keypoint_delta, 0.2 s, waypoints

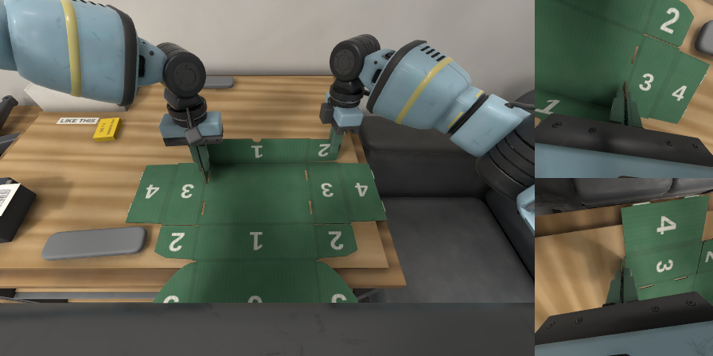R 166 429 398, 1 98 -17, 9 -17 -98, 2. L -147 411 326, 0 99 -16, -100 -2 -10, 2. Base. Head 0 55. Camera 1290, 0 82 57, 100 0 0

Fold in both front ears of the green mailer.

R501502496499498494497500503 L526504509506498493493500506 B500500500 E499500
